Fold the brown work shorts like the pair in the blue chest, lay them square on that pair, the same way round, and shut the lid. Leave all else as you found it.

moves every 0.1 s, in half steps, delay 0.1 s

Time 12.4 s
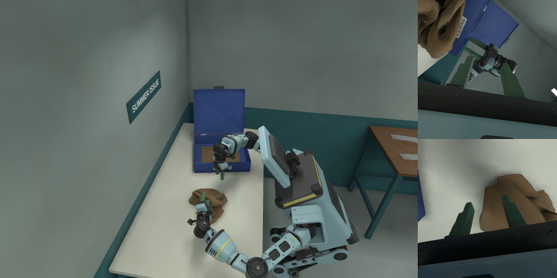C533 R515786581500600500547500412050e567751635 L493774526511505599464407509049e549789428

L494560552444514492500e458456573
L492554540443510493500e463450573
L488548528442504495500e468448572
L485540517442500495500
L484530507443496498500
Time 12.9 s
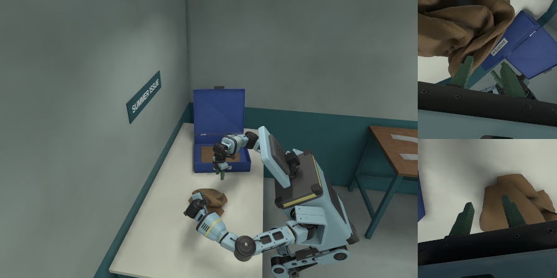C533 R515786581500600500547500412050e567751635 L491789538524551582461428557049e538777448

L482522499445492502500
L480512490449488504500
L479504485451486503500e498456553
L479496480453486504500e499464556
L482490480456484506500
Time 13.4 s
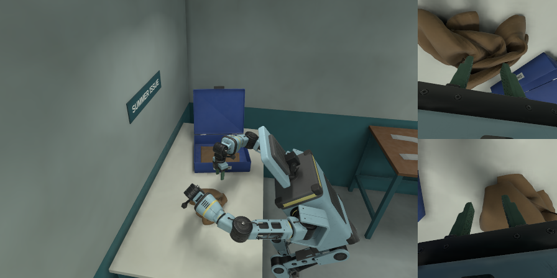C533 R515786581500600500547500412050e567751635 L486794537519584550455462581049e535764464

L483484478460482508500
L483478478464482509500
L485478479470484507500
L488476481473484507500
L491478480476486509500
